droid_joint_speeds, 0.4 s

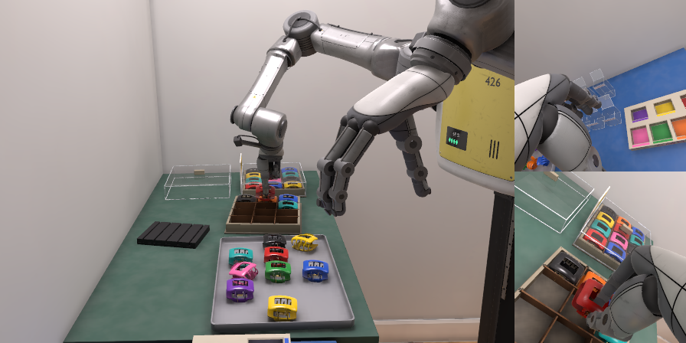R joints 86 90 -116 115 -106 83 -22, 392 -502 85, 3 4 -100, -40 -92 -5, 0, tips 17 40 134, 18 62 136, 7 48 68, -11 47 60. L joints 51 74 -21 132 71 -96 60, 567 317 365, 0 0 -100, -100 0 0, 104, tips 9 10 133, 25 -112 135, 7 -113 135, -11 -113 131. Torso joints 683. Base. Camera 887 803 566, -32 -90 -29, -94 34 -2

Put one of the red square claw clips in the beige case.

[-0.13, -0.05, 0.00, -0.07, 0.00, -0.17, 0.06, 1.00, 0.000, 0.000, 0.000, 0.000, 0.000, 0.000, 0.000, 0.000, 0.000, 0.000, 0.000, 0.000, 0.00, 0.00, 0.00, 0.00, 0.00, 0.00, 0.00, 0.00, 0.000, 0.000, 0.000, 0.000, 0.000, 0.000, 0.000, 0.000, 0.000, 0.000, 0.000, 0.000, 0.000, 0.000, 0.000, 0.000]
